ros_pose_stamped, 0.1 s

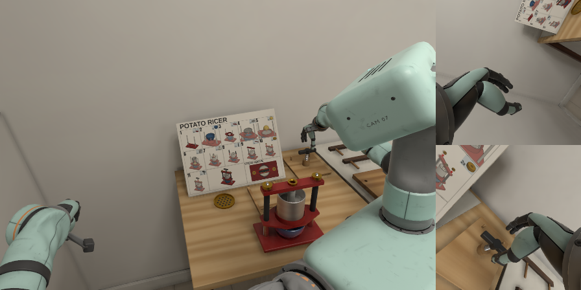R 607 -477 122, 0 0 -100, 94 -34 0, 59, tips 12 4 105, 18 75 106, 4 75 106. L 521 442 271, 40 17 -90, -84 47 -28, 34, tips 12 -16 104, 18 -63 105, 4 -63 105. Base. Camera -83 376 745, 75 -44 -50, -54 -84 -7
right_pose: {position: {x: 0.6074, y: -0.4769, z: 0.1219}, orientation: {x: -0.818, y: -0.575, z: 0.001, w: 0.001}}
right_gripper: {position: 0.0588}
right_thumb: {thumb_x: 0.0124, thumb_y: 0.0036, thumb_z: 0.1046}
right_index: {index_x: 0.0181, index_y: 0.0750, index_z: 0.1057}
right_middle: {middle_x: 0.0036, middle_y: 0.0750, middle_z: 0.1058}
left_pose: {position: {x: 0.5210, y: 0.4416, z: 0.2714}, orientation: {x: -0.514, y: 0.828, z: -0.032, w: 0.222}}
left_gripper: {position: 0.0341}
left_thumb: {thumb_x: 0.0124, thumb_y: -0.0159, thumb_z: 0.1044}
left_index: {index_x: 0.0181, index_y: -0.0626, index_z: 0.1053}
left_middle: {middle_x: 0.0036, middle_y: -0.0626, middle_z: 0.1049}
base: {forward: 0.0000, left: 0.0000, turn_left: 0.000}

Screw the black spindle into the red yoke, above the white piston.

right_pose: {position: {x: 0.6076, y: -0.4764, z: 0.1134}, orientation: {x: -0.818, y: -0.575, z: 0.001, w: 0.001}}
right_gripper: {position: 0.0556}
right_thumb: {thumb_x: 0.0124, thumb_y: 0.0061, thumb_z: 0.1046}
right_index: {index_x: 0.0181, index_y: 0.0743, index_z: 0.1057}
right_middle: {middle_x: 0.0036, middle_y: 0.0715, middle_z: 0.1058}
left_pose: {position: {x: 0.5210, y: 0.4415, z: 0.2714}, orientation: {x: -0.514, y: 0.828, z: -0.032, w: 0.222}}
left_thumb: {thumb_x: 0.0125, thumb_y: -0.0160, thumb_z: 0.1045}
left_index: {index_x: 0.0181, index_y: -0.0627, index_z: 0.1053}
left_middle: {middle_x: 0.0036, middle_y: -0.0624, middle_z: 0.1049}
